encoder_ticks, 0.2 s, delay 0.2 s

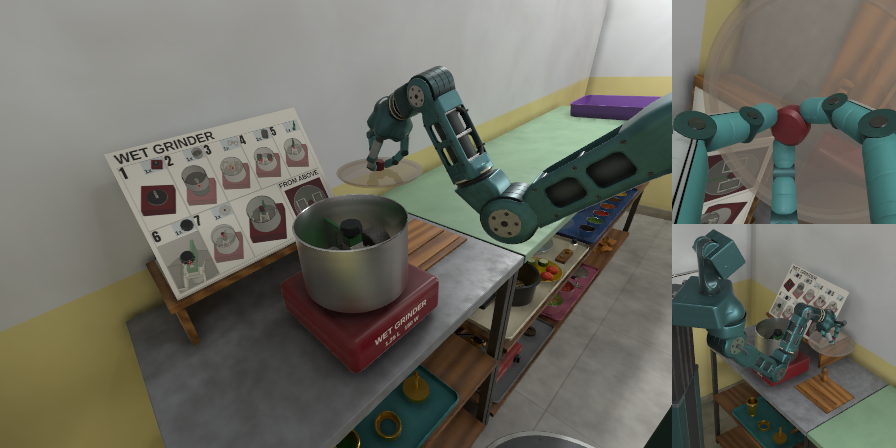R joints -53 38 111 -17 -82 -168, 457 424 249, 37 29 -88, -75 -48 -46, 22, tips 0 -15 151, 20 11 151, -18 10 152. Torso joints 630. Base. Camera -311 418 514, 86 15 -49, 10 -99 -12
1440,2476,3312,1850,1110,140,22,0,-15,151,20,11,151,-18,10,152,630,0,0,2048

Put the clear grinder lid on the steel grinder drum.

1281,2498,3395,1700,984,172,24,0,14,131,-20,-9,120,21,-12,118,630,0,0,2048
